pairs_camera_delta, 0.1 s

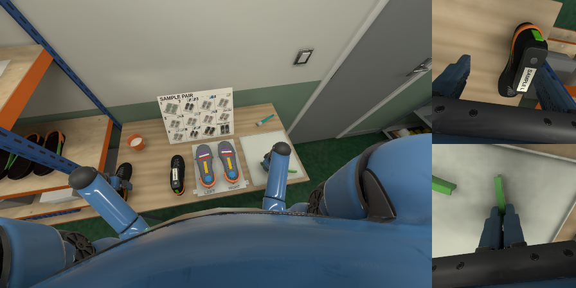R 291 138 869, 0 50 87, -85 45 -26, 8. L -450 206 700, -8 43 90, -98 13 -15, 94. Base. Head -10 60. Camera 852, 0 -50 -87

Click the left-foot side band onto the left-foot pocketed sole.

R: position x=-14 y=-10 z=-14 rotation rx=+0.0 ry=+0.1 rz=+0.2 grip=-8 | L: position x=+0 y=+0 z=+0 | base forward=+0 left=+0 turn_left=+0.0 | head pan=-0.1 tilt=-0.1
